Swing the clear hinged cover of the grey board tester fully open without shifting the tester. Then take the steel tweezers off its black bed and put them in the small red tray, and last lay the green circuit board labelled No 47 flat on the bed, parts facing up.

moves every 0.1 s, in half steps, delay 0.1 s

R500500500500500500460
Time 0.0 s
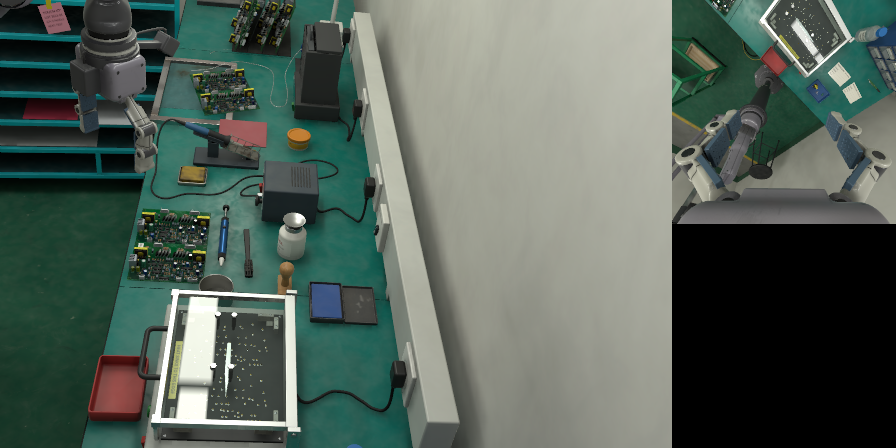C538 R449645464500600501575500433106

R500508500500498500460
R500520503500494500460
R503540506500488500460
R504564510500480500460
R504584510500474500475
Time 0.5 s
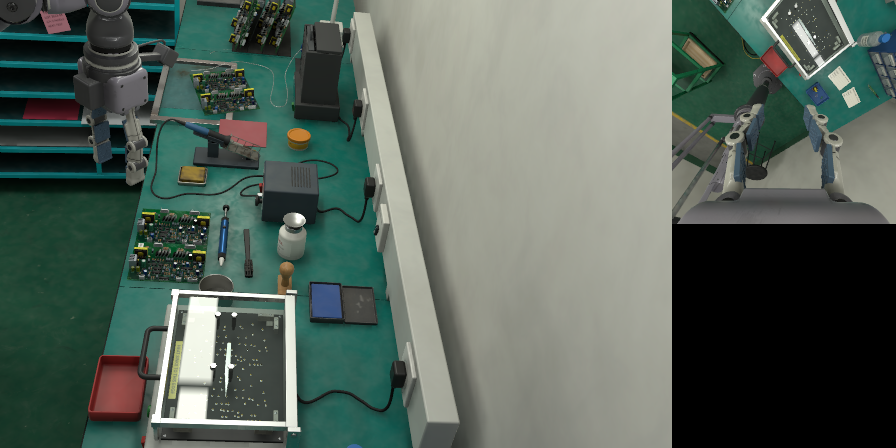C538 R449652465500600501579500439052

R504596513500470500500
R505602514500468500500
R505604514500466500500
R505604512500468500500
R505602512500468500500
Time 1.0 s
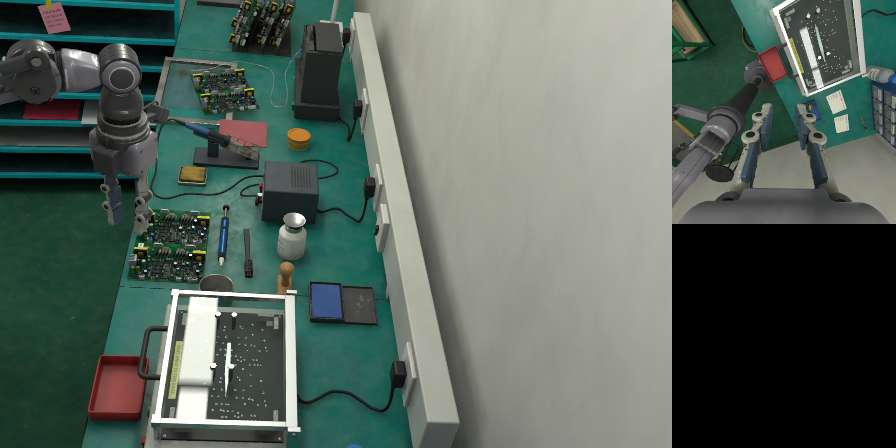C538 R450679468500600500594500465030

R505604514500468500500
R505604514500468500500
R505604512500470500500
R505604512500474500500
R504600510500478500500
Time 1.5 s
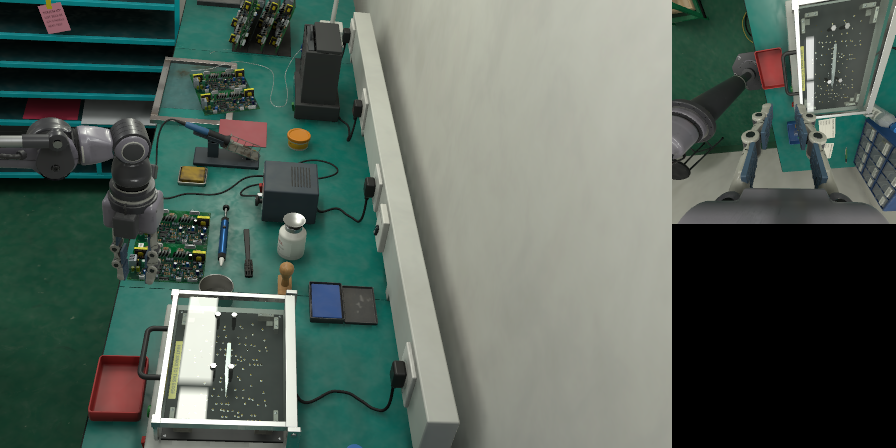C538 R451709472500600500600500493030

R504600507500484500500
R501592504500490500500
R500580503500494500500
R501562501
R503542500
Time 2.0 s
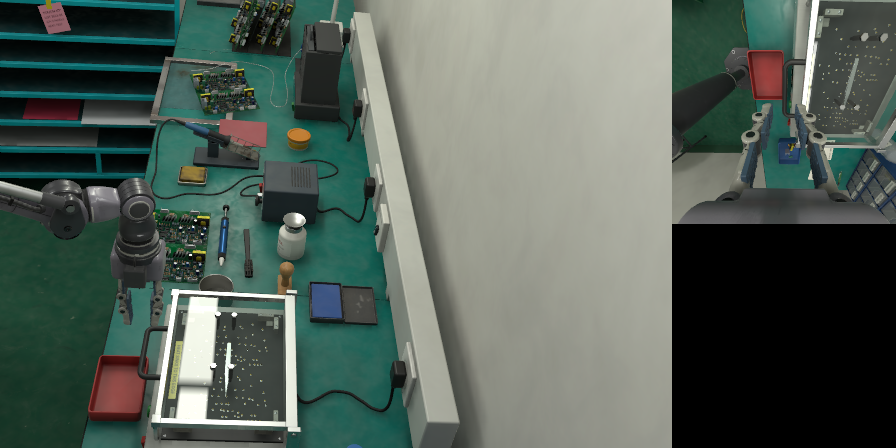C538 R451734473500600500600500505030

R500524500
hold
R500500500
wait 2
R500510500
R500524500
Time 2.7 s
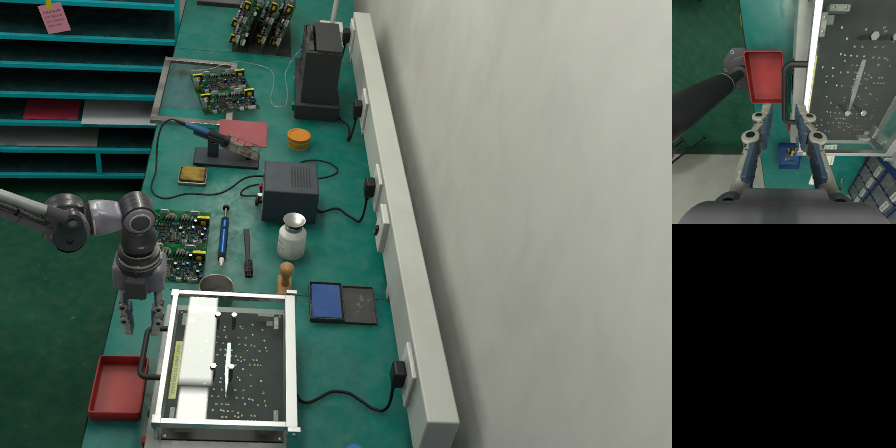C538 R452738473500600500600500505030

R500538500500498500500
R501550499
R501554499
R500548500
R500536500
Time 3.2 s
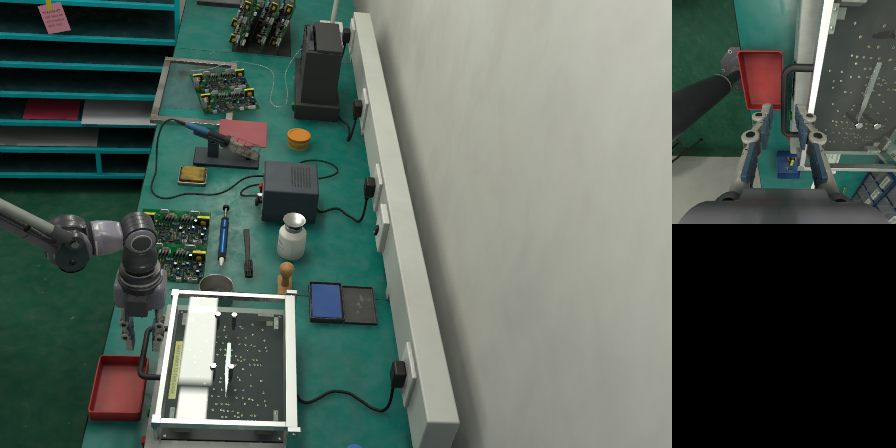C538 R452749473500600500600500506030

R500524500
R500514500
R500506500
hold
hold
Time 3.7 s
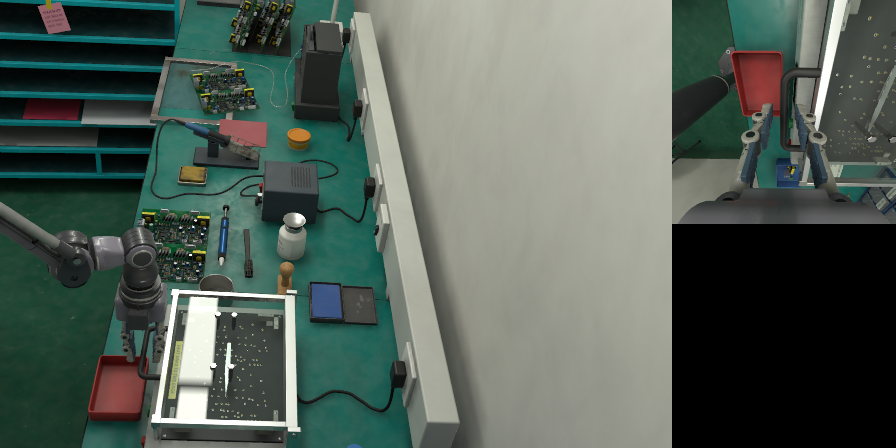C538 R452755473500600500600500506030

R500500500500500500478
hold
hold
hold
hold
hold
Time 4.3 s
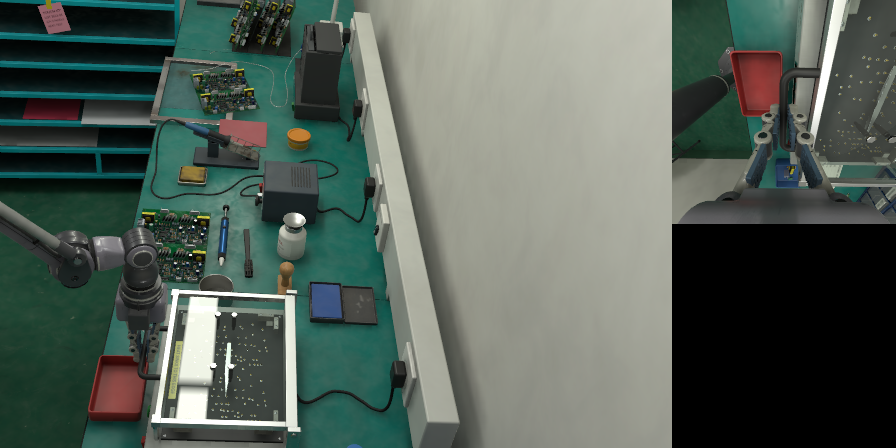C538 R452755473500600500600500506009

R497492500
R497482500
R500464500
R503446500500502500497
R508428500500502500506
R514418501
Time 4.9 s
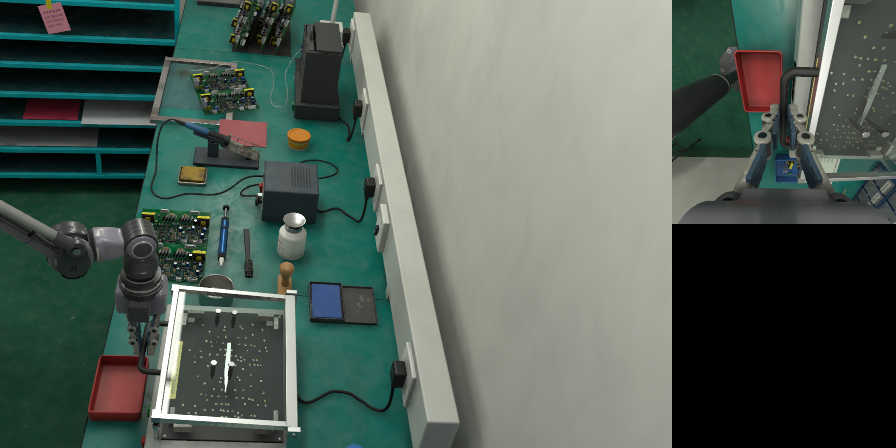C538 R452749473500600500600500507009

R524404500500502497500
R534400502499502496500
R542406502499502493500
R548410502499502487500
R558416501501502483500
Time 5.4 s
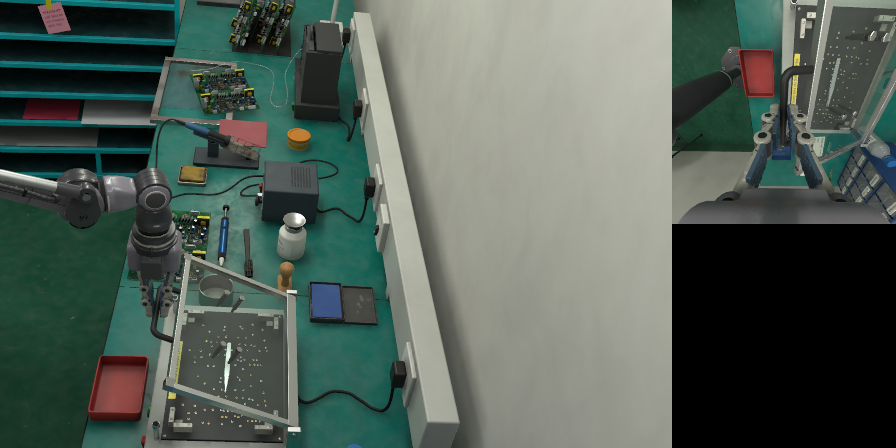C538 R459724474502600500600498506009

R565422503501502483500
R575428502499502482500
R582434504500502479500
R589442503501502477500
R595450503501502477500
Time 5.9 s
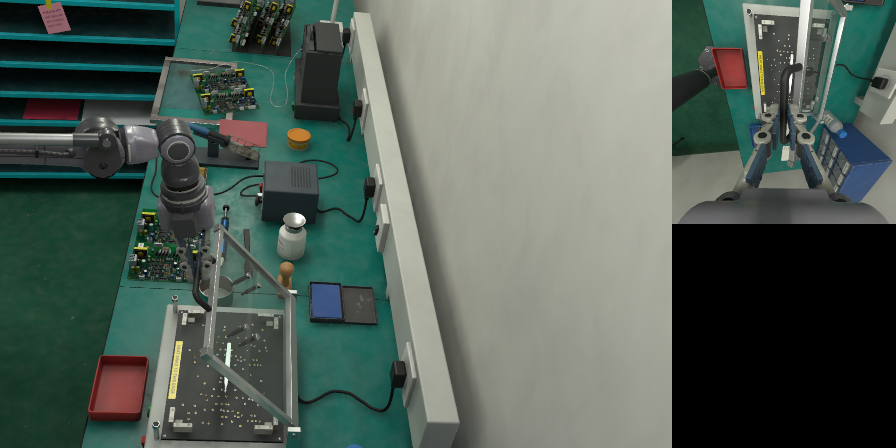C538 R476703475516599501599484506010

R598460503500502479500
R600468503500500479500
R602476502499500482500
R599484502501500486500
R592492503501500489500
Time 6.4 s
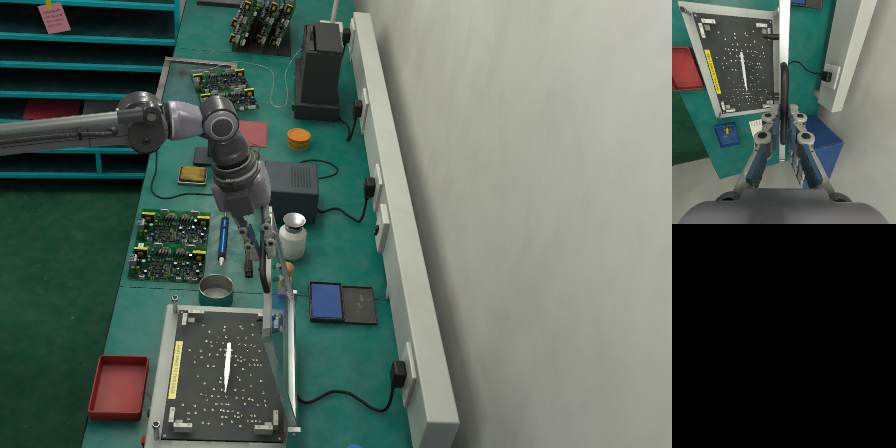C538 R501691476532595502595468505009

R582498501
R569504502499500496500
R558506501499500496500
R547508501
R535508500
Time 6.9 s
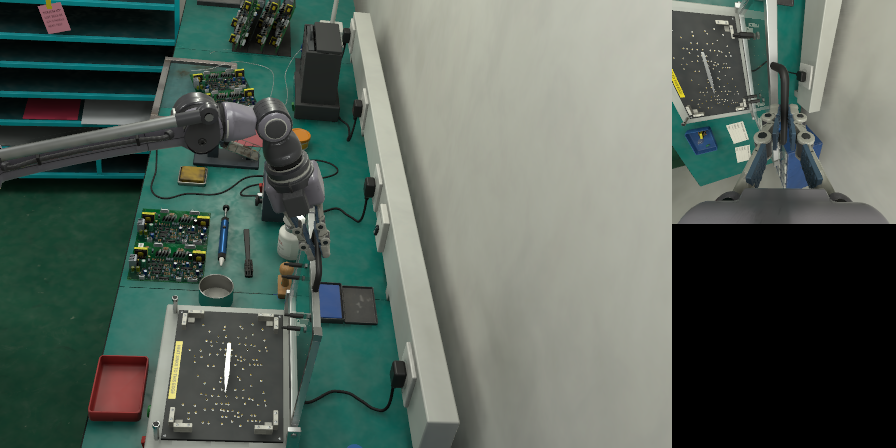C538 R521690477536593502593463505009

R523506498
R513504499
R509504498
hold
R506504497
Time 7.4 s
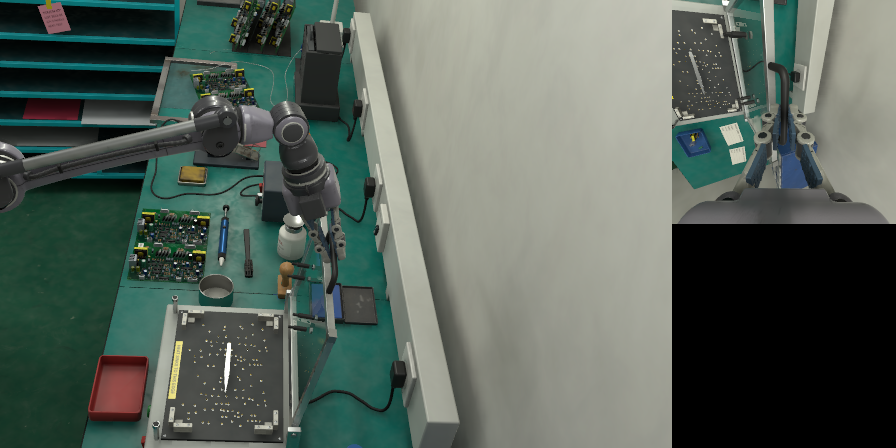C538 R526691478537593502593463505009

R507504499
hold
hold
hold
R500496500500500500500
hold
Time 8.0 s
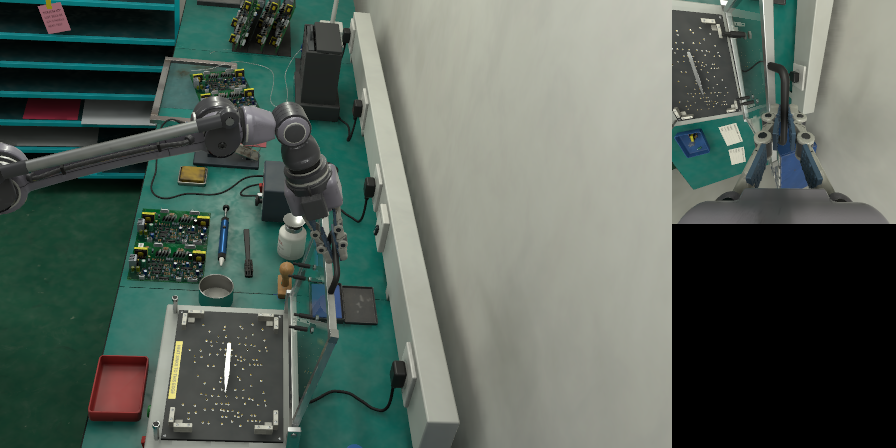C538 R527691478537593502593463505009

hold
hold
R500500500500500500517
hold
hold
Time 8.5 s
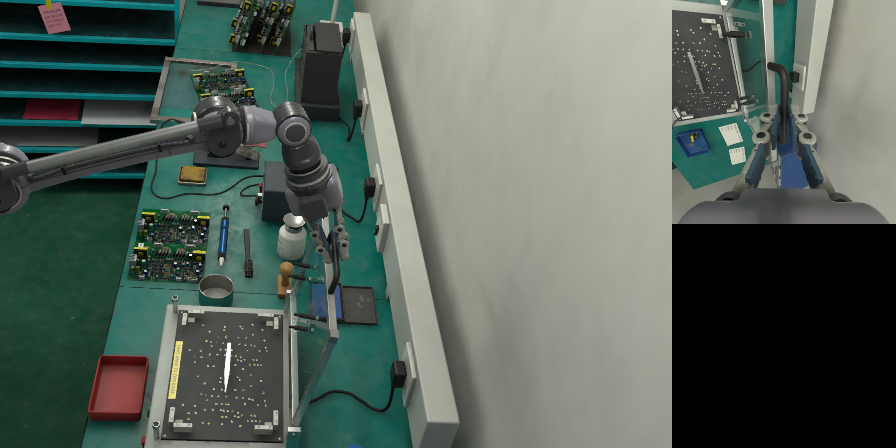C538 R527691478537593502593463505020

hold
R497496500
R493484498499500499500
R482476498500500500500
R458474498501500504500
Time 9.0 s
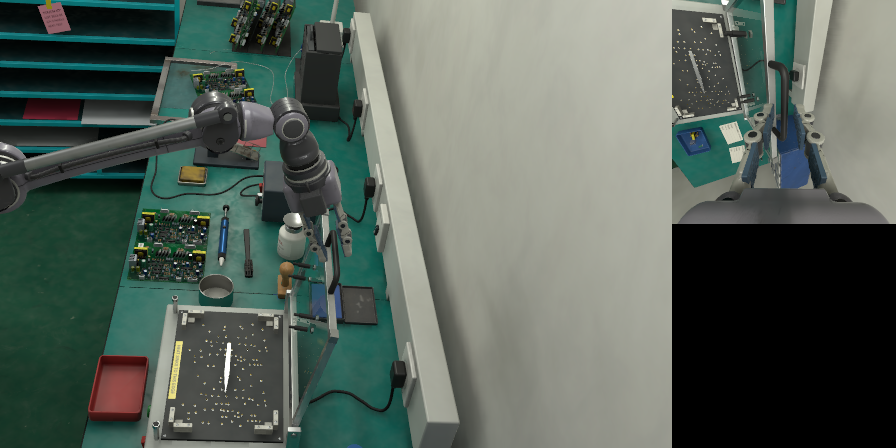C538 R526688477537593502593463505026

R434480498500500508500
R415490499499500511500
R405502497499500514500
R402514497499500517500
R409532499499500517500
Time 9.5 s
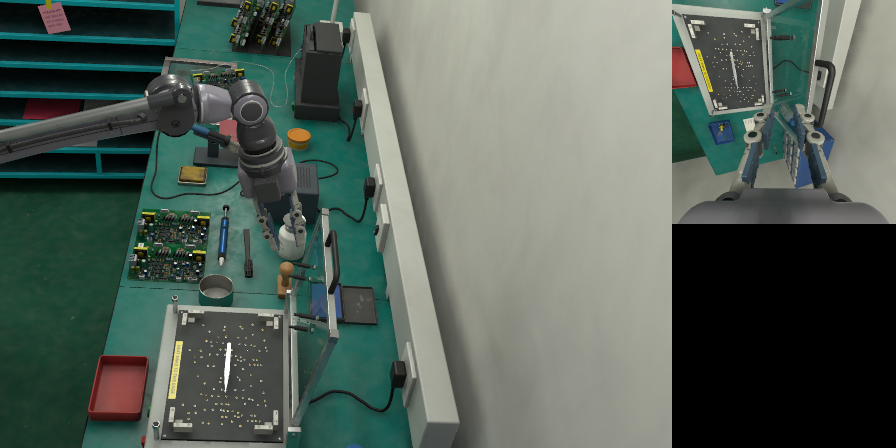C538 R505686476528596502596472505026

R428556498498500518500
R449578498498500518500
R470592500499500517500
R486596502501500516500
R494598503501502513500
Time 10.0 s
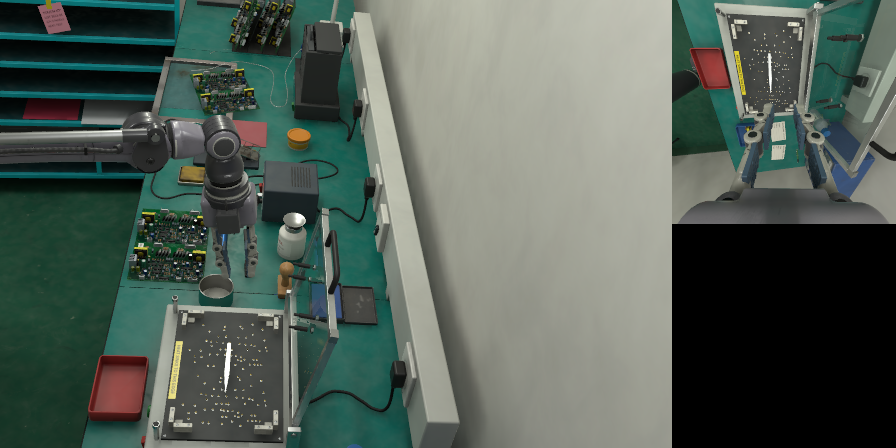C538 R490705476513599501599487505026

R496596501499502511500
R496598501498500513500
R497596500499500511500
R497594500501500510500
R497586500
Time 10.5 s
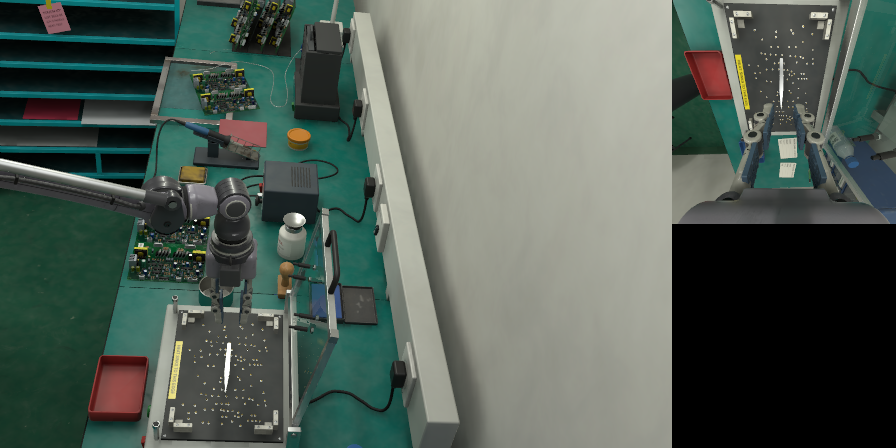C538 R488732476503600500600497504026

R499572501500500503500
R500558500
R500542500
R500524500
R500510500
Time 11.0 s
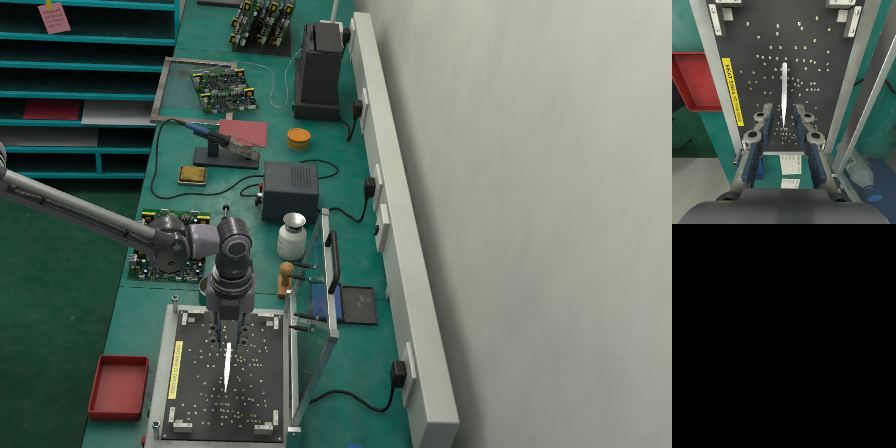C538 R488749476500600500600500505026

hold
hold
R501518501500500500497
R501536501
R501540501
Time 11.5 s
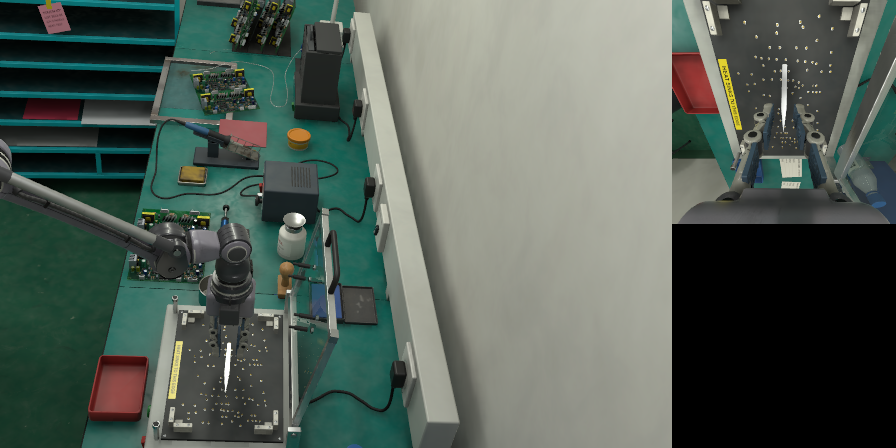C538 R488752476500600500600500505024

R501538501
R500530500
R500522500
R500512500
hold
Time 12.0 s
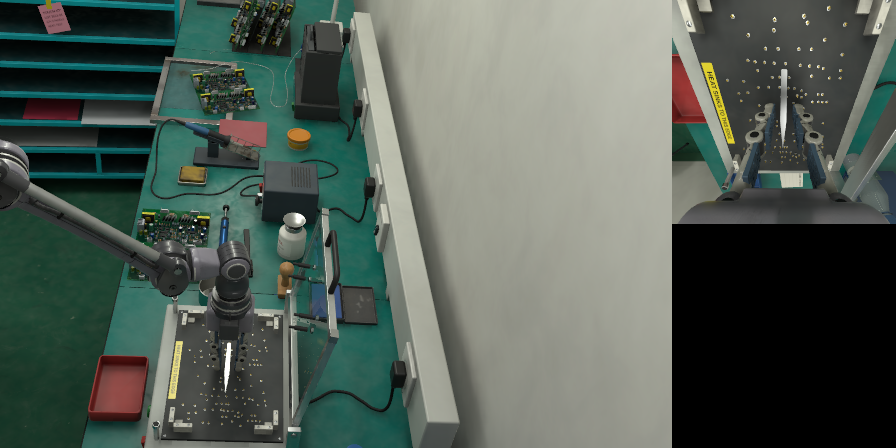C538 R488761476500600500600500505023

hold
R500500500500500500477
hold
hold
hold
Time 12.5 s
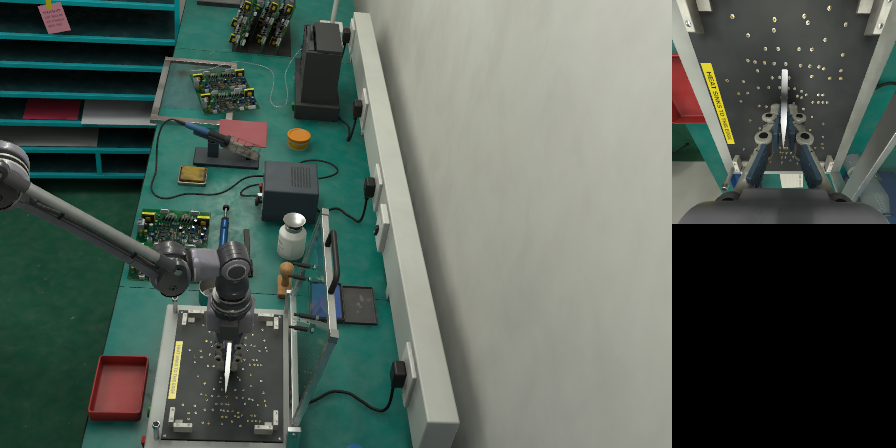C538 R488761476500600500600500505007

hold
hold
R500480500
R494458500499502501500
R476440500500506503500
R453436499500514506500
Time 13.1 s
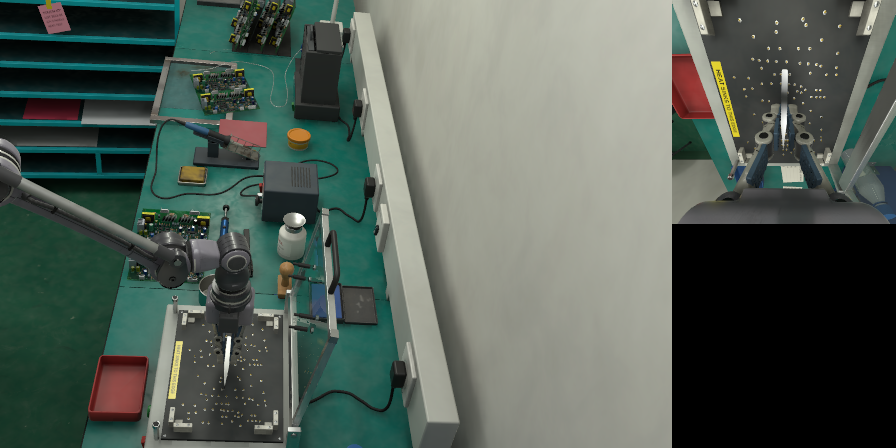C538 R487755476500600500600500503007

R425458498498522507500
R404486498500528508500
R395498498499532511500
R395502498499532511500
R395506498499530511500
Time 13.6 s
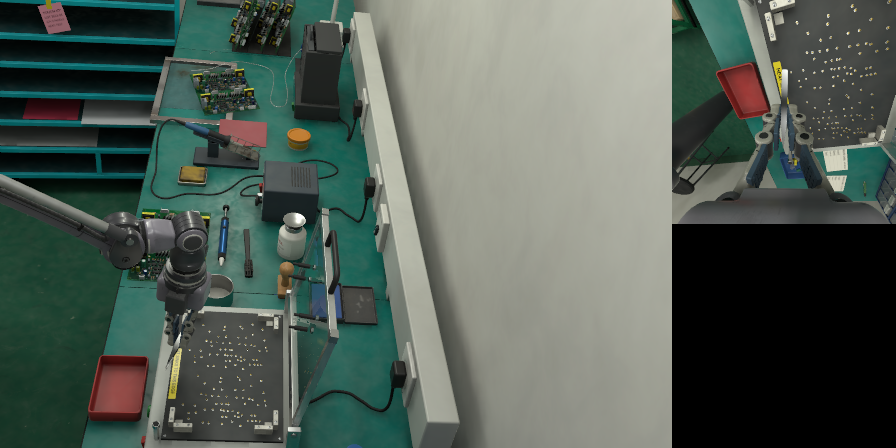C538 R464747476492600500598508479007

R400514497499530511500
R419538498499524511500
R442562499500518508500
R470568500
R492562500
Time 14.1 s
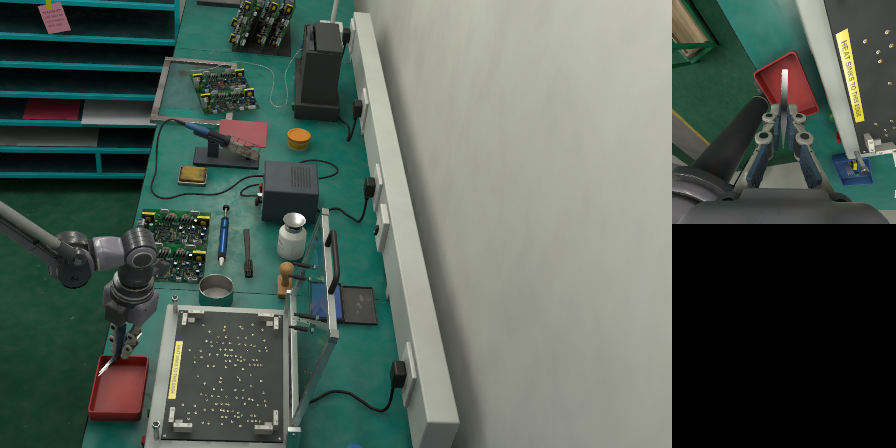C538 R441757475484599502589515458007

R500546500
R500530500500500500500
R500516500
hold
hold
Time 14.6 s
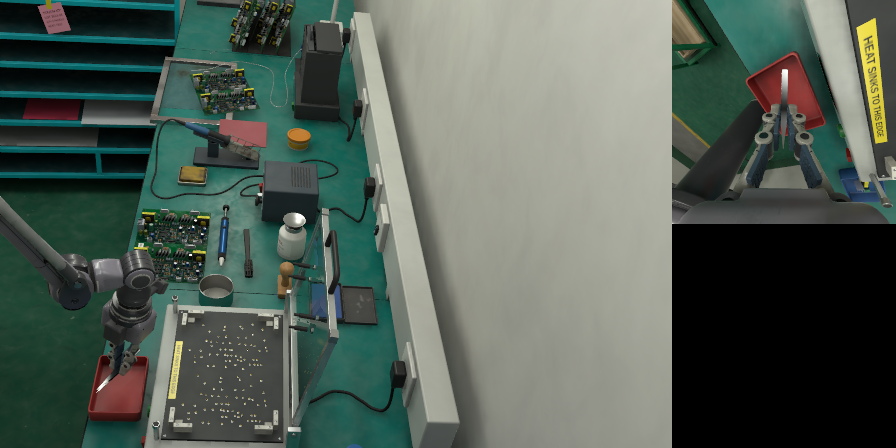C538 R441767475484599502589516458007

hold
R501514499
R501530499
R501538499500498500500
R500538500
R500536500
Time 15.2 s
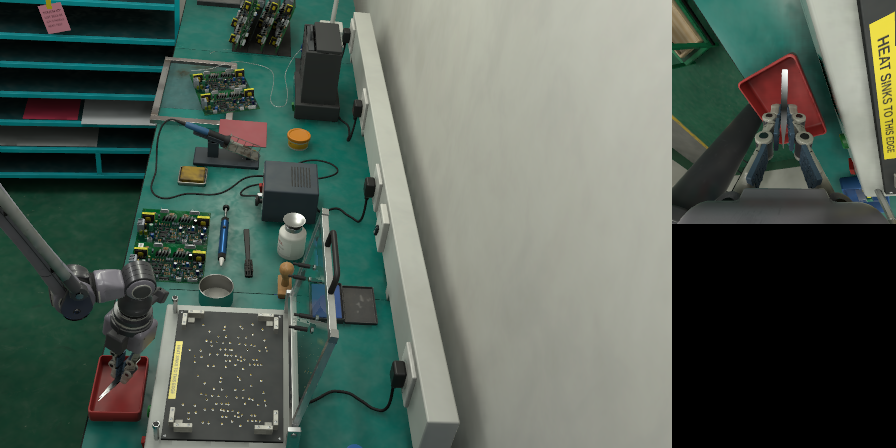C538 R441773475484599502590516459007

R500532500
R500526500
R500518500
hold
hold
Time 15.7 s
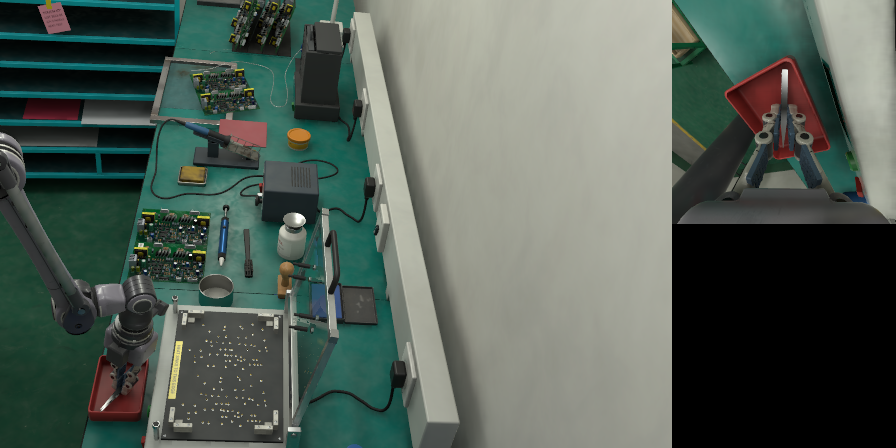C538 R441780475484599503590516459007

hold
R500500500500500500517
hold
hold
hold
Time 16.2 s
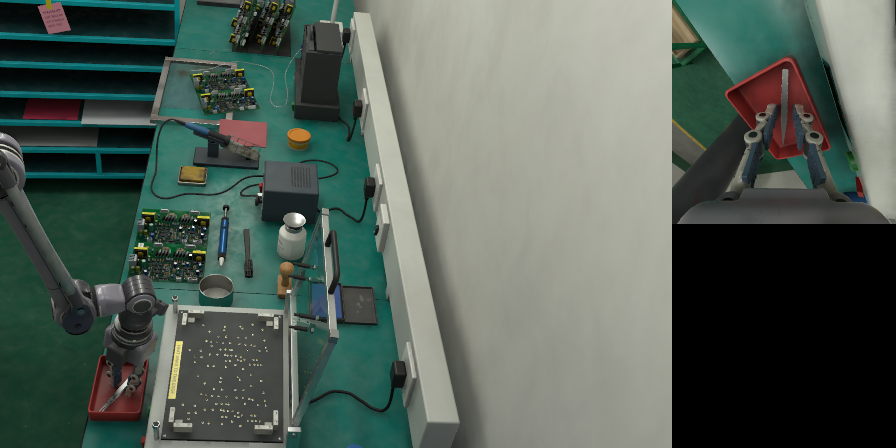C538 R441780475484599503590516459023

R500492500
R500470500
R500444500
R500420500
R499404501500502500500
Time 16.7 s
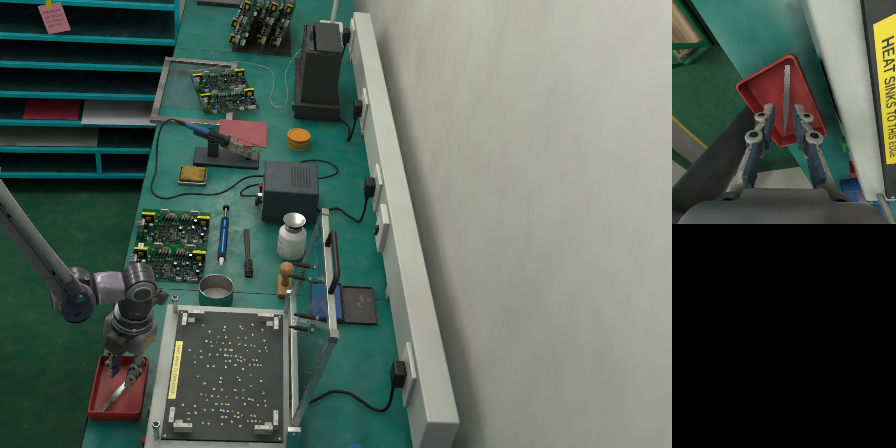C538 R441771475484599502590516459024

R498398507
R501410528499508499500
R503432560497520497500
R504456585497528497500
R507480599499532496500
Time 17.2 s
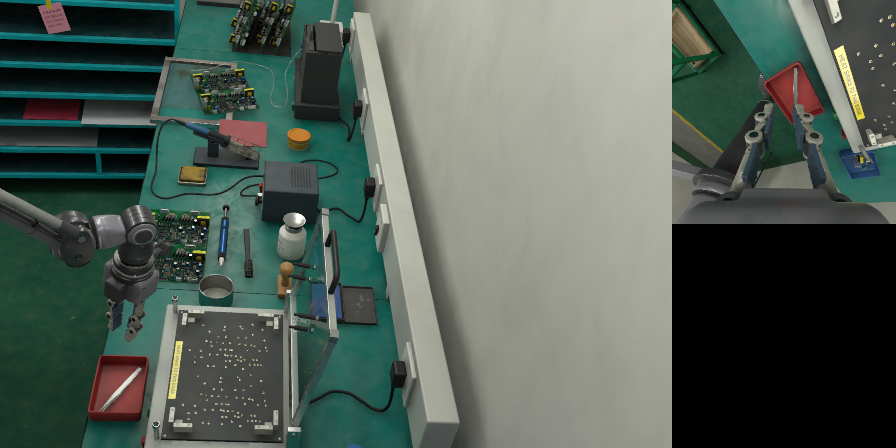C538 R442748484485599502585514449024

R508496604497536494500
R506500605497536494500
R506500605499534496500
R508500604499534496500
R507500602497536497500
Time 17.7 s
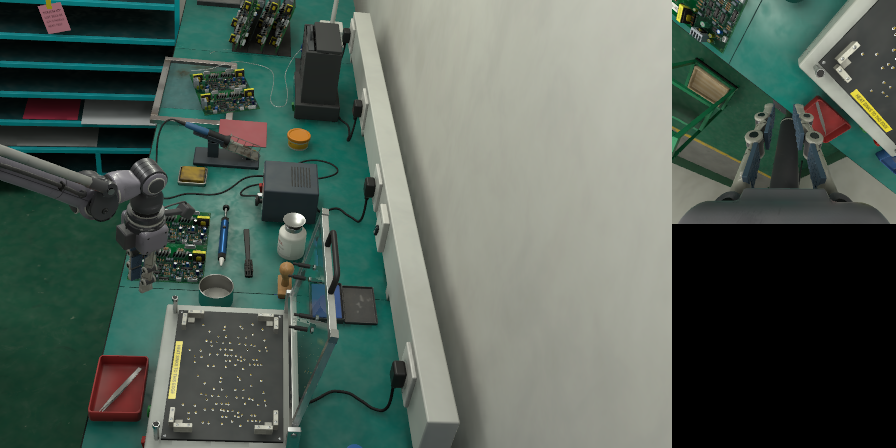C538 R443747512491600503565508424024

R506500605499536496500
R507500602499534496500
R507500602499534496500
R507500602497536494500
R507500602497536494500
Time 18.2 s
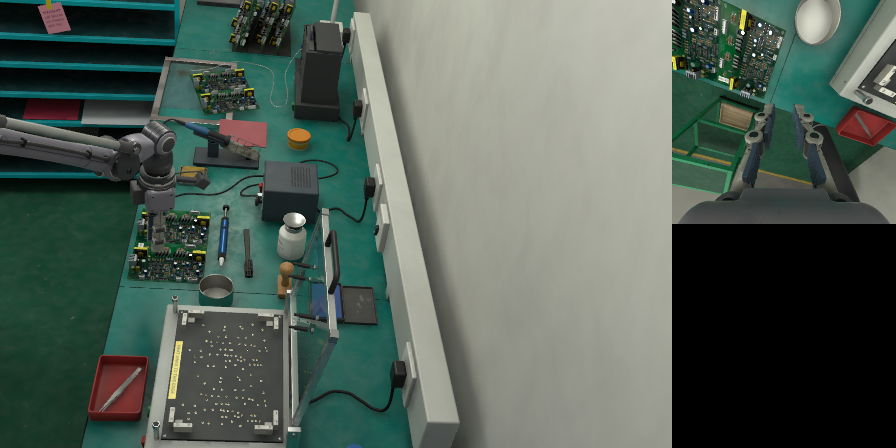C538 R445747541496600502537504407024

R507508602499534496500
R507522599499532496500
R506544581499526496500
R503570554499518499500
R501580528500510500500
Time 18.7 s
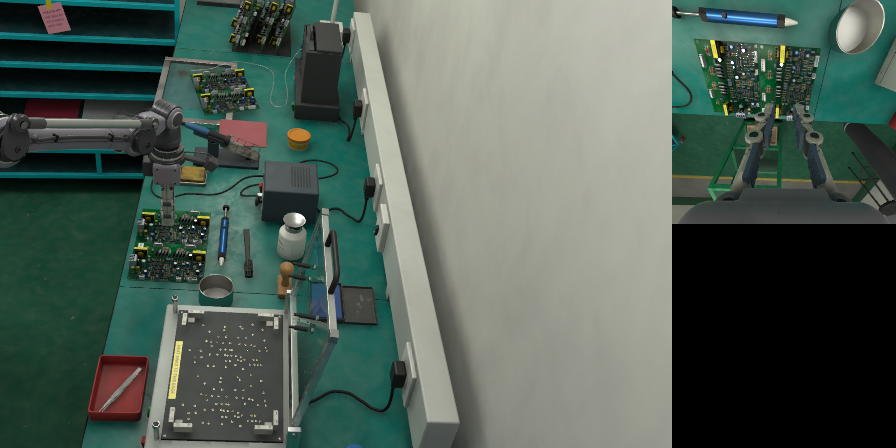C538 R446754566500600500509500400024

R501572510501504499500
R501556501
R500540500
R500522500
R500508500
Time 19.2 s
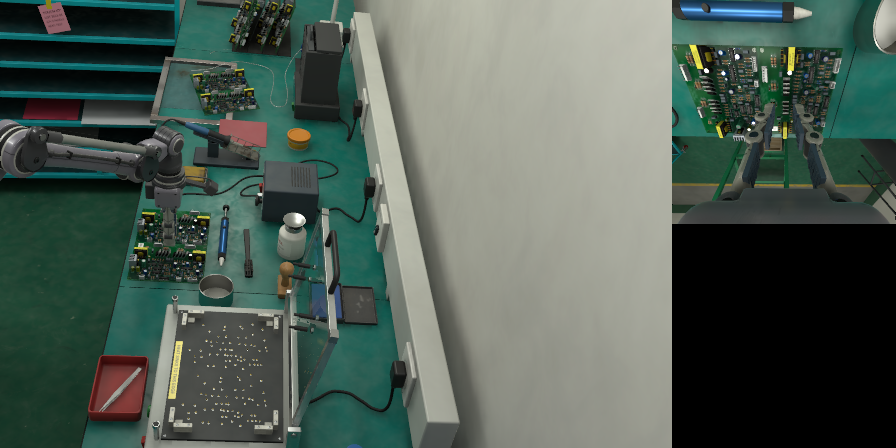C538 R446770568500600500506500400024

hold
hold
R499514496
R499528493
R499532496
R499530499
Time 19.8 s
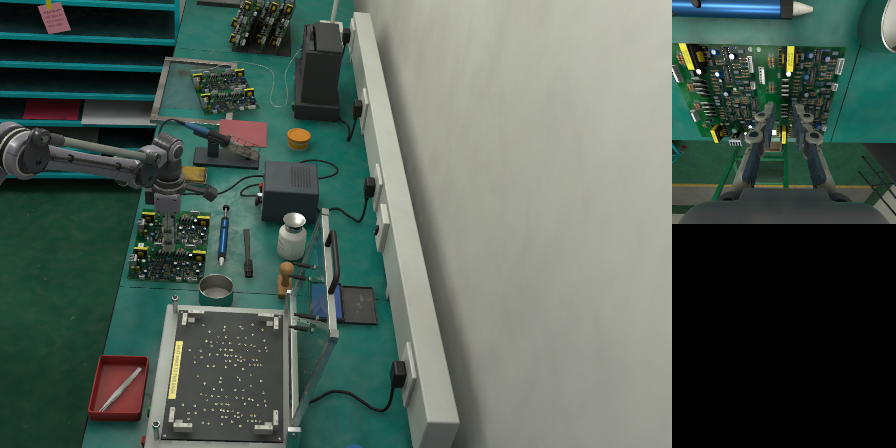C538 R446774567500600500506500400024

R500524500
R500516500
R500508500
hold
hold
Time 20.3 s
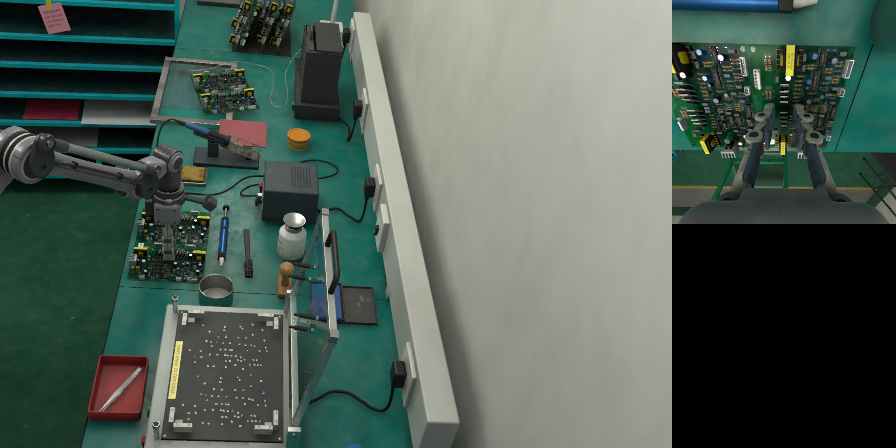C538 R446779567500600500506500400024

R500500500500500500476
hold
hold
hold
hold
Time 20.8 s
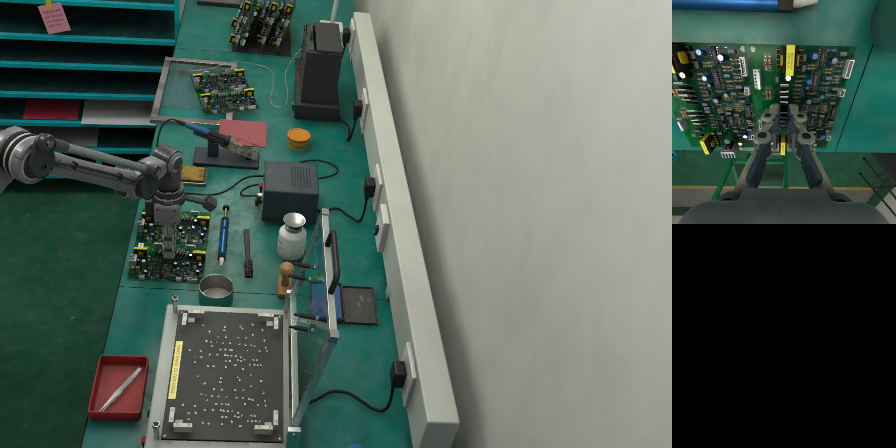C538 R446779567500600500506500400010

hold
R500478500
R500452500
R500426500
R500404497
R502396493
R506398483
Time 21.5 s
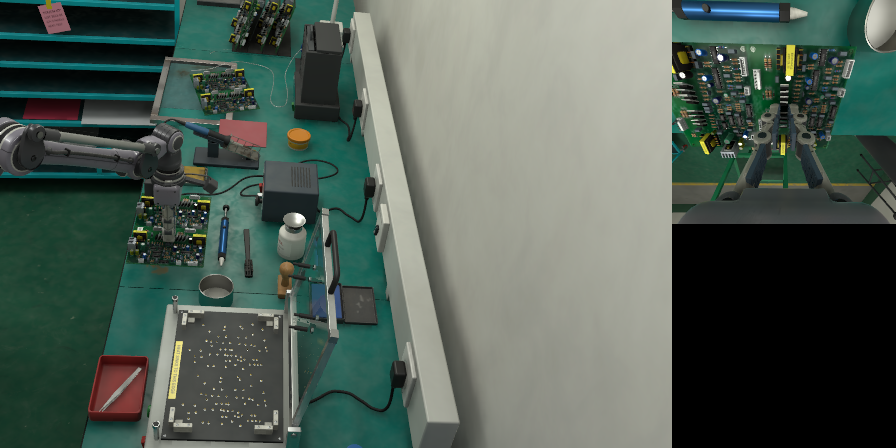C538 R446764567500600500506500400010

R516416458
R527438432
R537466413
R538488406
R539498403
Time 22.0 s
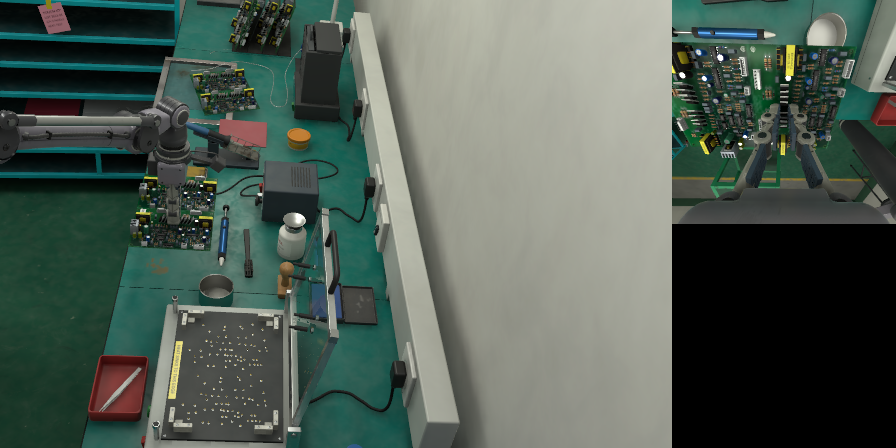C538 R452745553500600500506500400010

R540498401
R541498403
R539498403
R539498403
R541500403
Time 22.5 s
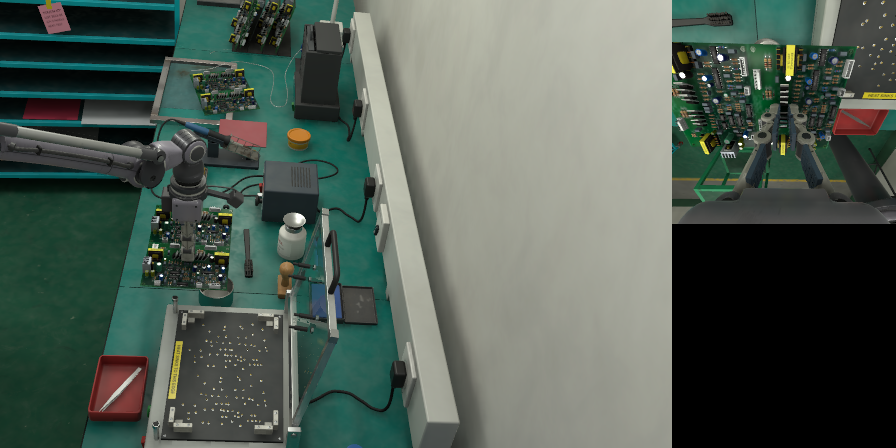C538 R463744526500600500506500400010

R541500403
R539498403
R539498403
R539498403
R540498401
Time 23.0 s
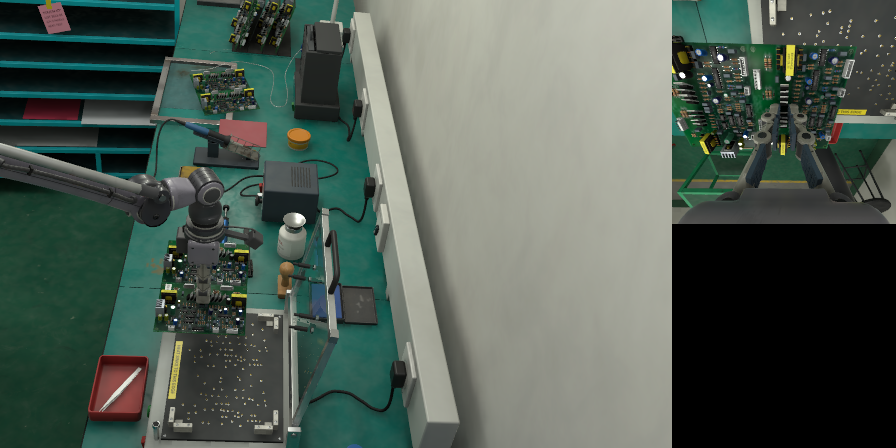C538 R474745499500600500506500400010

R540498404499500501500
R540498404
R538502408
R530518426
R522534447
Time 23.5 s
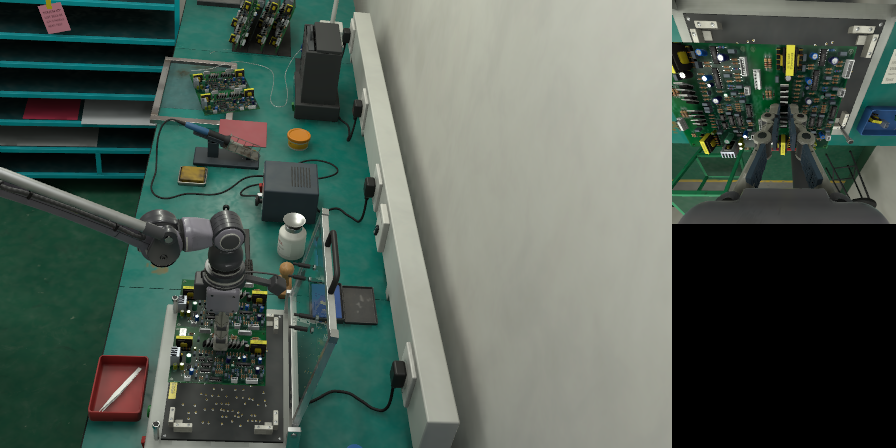C538 R485745473499600500506500400010

R513538469
R505532487
R501516499
R501504501
hold
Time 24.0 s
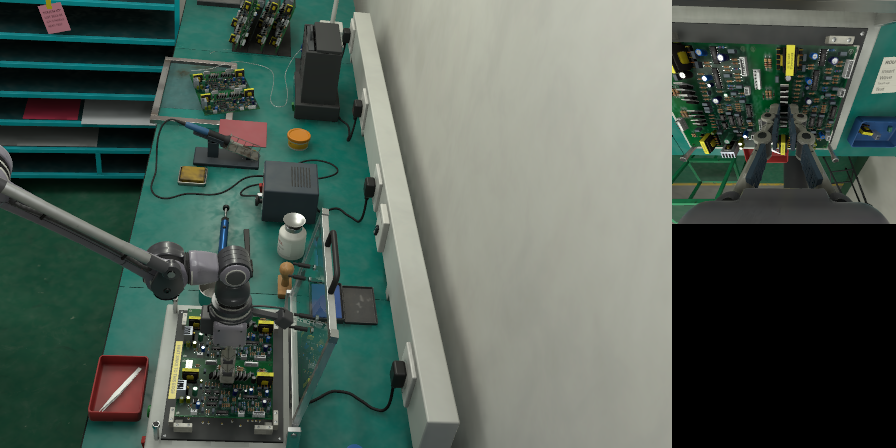C538 R489753465500600499506500400010

R499498501
hold
hold
R500500500
R501502499
R501504499501502499500
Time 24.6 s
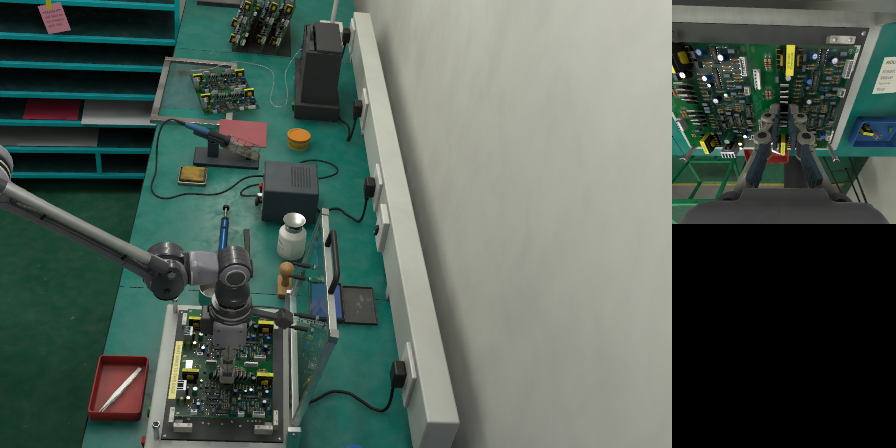C538 R489753465500600499506499400010

R500504497
R499504499
R500506500501500501500
R500508500
R500508500
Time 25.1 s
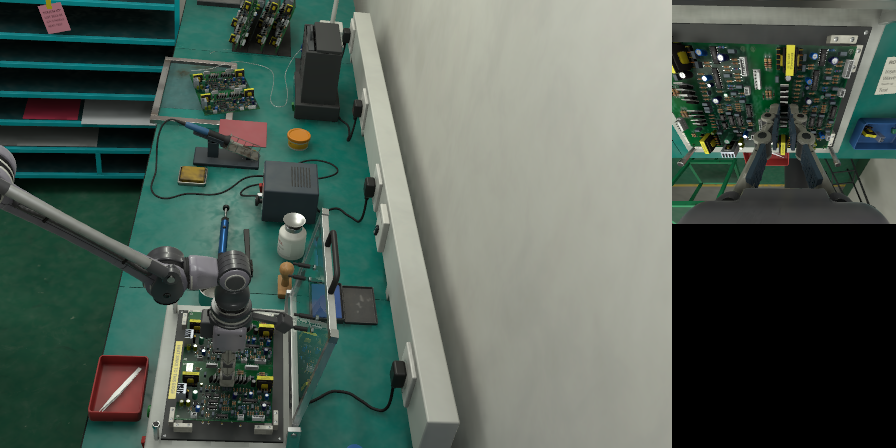C538 R489755465500600500505500400010

R500508500
R500508500
R500508500
R500508500
R500506500
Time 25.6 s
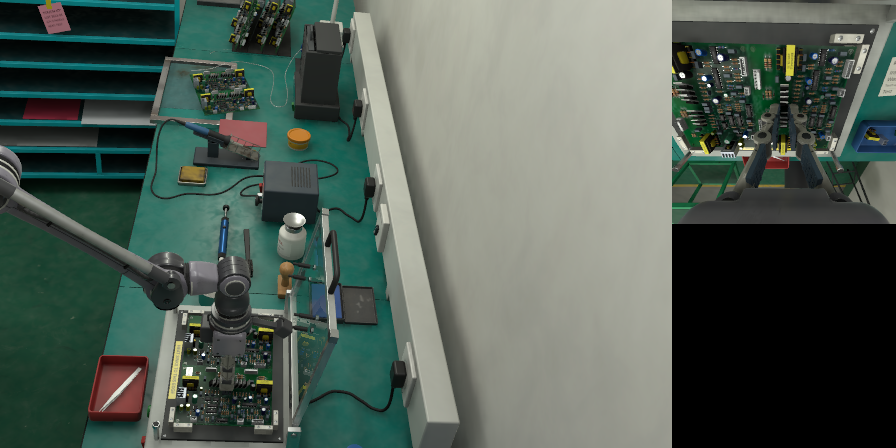C538 R489758465500600500505500400010

R500498500
hold
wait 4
R500500500500500500520
hold
hold
